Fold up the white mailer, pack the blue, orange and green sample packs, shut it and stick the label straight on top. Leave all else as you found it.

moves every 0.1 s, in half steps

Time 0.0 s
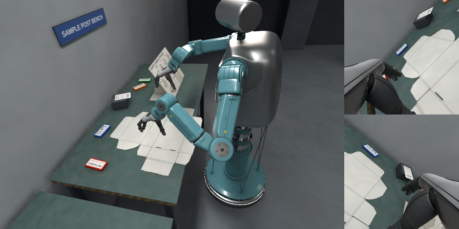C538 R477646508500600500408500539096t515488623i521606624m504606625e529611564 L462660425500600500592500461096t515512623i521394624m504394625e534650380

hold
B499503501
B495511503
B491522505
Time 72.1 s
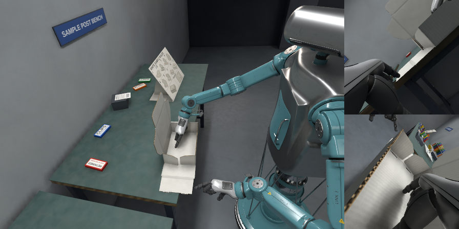C538 R493699446480598508460499408069t514488622i516602625m506543574e576644486 L522707365445583511581556483072t515512623i516394624m506456575e599653294

L498564514503484527500
Rt501505502 L481548518503484521500
Ri501488503 L466532518504488514500
Rt502505502 L460514515503490508500
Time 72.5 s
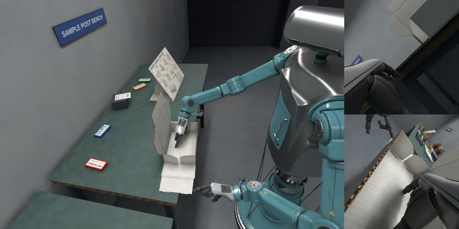C538 R493699445480598507460498408069t514488622i515601625m506543574e576644486 L517715368433574507574567493072t515512623i516394624m506456575e604664307

L461502514502492504500
Rt502505500 L475480510503496503500e485504505
L490462505506500500500
R503524508503500497500 L499468501i499500500
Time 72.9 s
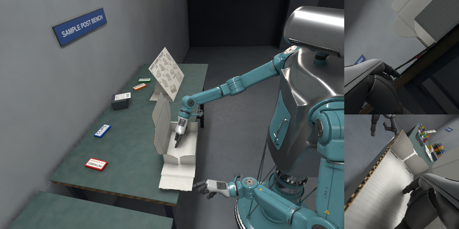C538 R493699446480598507460499408069t514489622i515601625m506543574e576644486 L513710370432573508573568497071t515512623i516395624m506456575e601665309

Rt503504501 L499488501
hold
hold
L498474509506498500500
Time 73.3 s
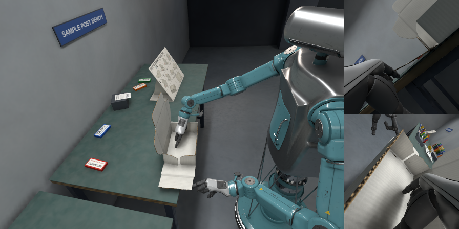C538 R493699446480598507461499408069t515488622i515601625m506543574e576644486 L513709370432573508573568497071t515512623i515395624m506456575e601665309

L498444517511498499500
Rt503504501 L499430526517500499500
L498428536517502499500i500498499
L494430548517500499500e487506515
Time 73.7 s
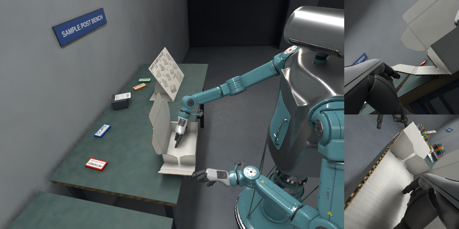C538 R493699446480598507461499408069t515488622i515601625m506543574e576644486 L513694377433572516574567505070t515512623i515397625m506456575e602665308

L493434558514498499500i501497499e482516532
L494442570513496498500i501495498e483526555
Rt503504501 L493452577511492499500i501494498e486534573
L488464580510486501500
